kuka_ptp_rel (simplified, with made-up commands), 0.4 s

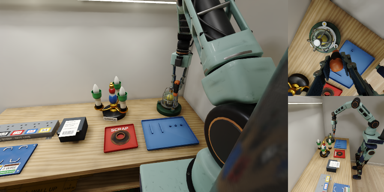R joints -7 46 -30 80 25 60 13, 601 -116 231, 0 0 -100, -65 -76 0, 31. Torso joints 456. Base. Camera -87 187 580, 85 -13 -51, -14 -99 2

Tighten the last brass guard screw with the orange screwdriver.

PTP_REL {A1 -5.96, A2 3.14, A3 -10.42, A4 -0.01, A5 8.83, A6 3.06, A7 46.10}
GRIP(0.3)
